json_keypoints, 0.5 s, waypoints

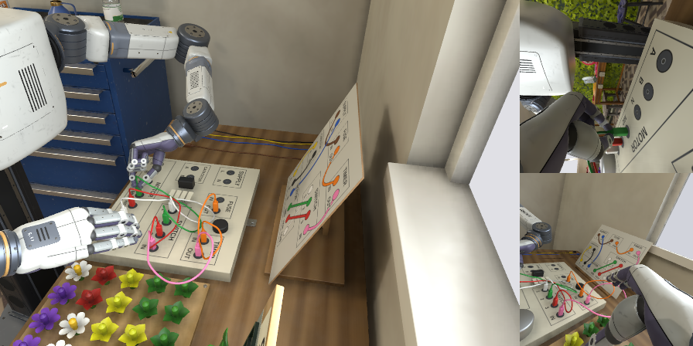R 462 -207 188, 4 56 -82, 67 60 44, 96, tips 15 -12 123, 21 106 124, 4 106 125, -13 107 122, -28 104 102. L 331 69 66, 1 -73 -68, 97 18 -18, 0, tips 13 -40 122, 16 -56 125, 7 -45 64, -10 -42 57, -22 -42 52. Base. Camera 850 -546 661, -26 76 -60, 94 34 2
{"right": {"points": [457.1, -275.1, 286.7, 423.5, -242.1, 162.0, 501.0, -172.8, 213.5], "thumb": [14.9, -12.1, 123.1], "index": [21.1, 105.7, 124.2], "middle": [4.0, 106.4, 125.3], "ring": [-12.5, 106.7, 121.6], "little": [-28.1, 104.4, 102.2]}, "left": {"points": [329.3, 156.8, 147.5, 340.3, 70.8, 63.8, 320.9, 67.3, 67.3], "thumb": [12.5, -40.5, 121.9], "index": [16.1, -56.4, 124.6], "middle": [6.8, -45.0, 63.6], "ring": [-10.3, -42.1, 57.1], "little": [-22.1, -42.0, 51.6]}, "base": [0.0, 0.0, 0.000]}

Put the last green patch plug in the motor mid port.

{"right": {"points": [458.3, -274.8, 286.4, 424.6, -241.9, 161.7, 502.1, -172.5, 213.0], "thumb": [14.9, -12.0, 123.1], "index": [21.1, 105.6, 124.2], "ring": [-12.6, 106.7, 121.6]}, "left": {"points": [329.7, 157.0, 183.4, 347.7, 80.9, 90.8, 314.3, 74.2, 96.2], "thumb": [15.4, -26.6, 124.4], "index": [15.4, -66.9, 125.3], "middle": [5.8, -44.0, 73.6], "ring": [-10.3, -41.0, 65.1], "little": [-21.4, -40.1, 58.1]}}
